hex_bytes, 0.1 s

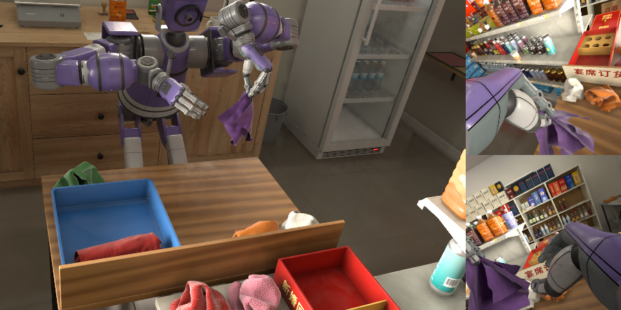R 12 625 1271, 91 41 -10, 1 -27 -96, 30, tips 15 24 124, 21 69 126, 4 69 126, -12 70 122. L 146 565 1292, -5 99 -13, -93 0 36, 0, tips 14 -40 124, 26 -47 125, 3 -49 127, -13 -47 121. Base. Camera 927, 8 52 85, 99 -16 0

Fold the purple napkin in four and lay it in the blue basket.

800800800800800800AE0800800800800800800800800800800800800800800800800800800FFF800800800800800800800800800800800800800800800
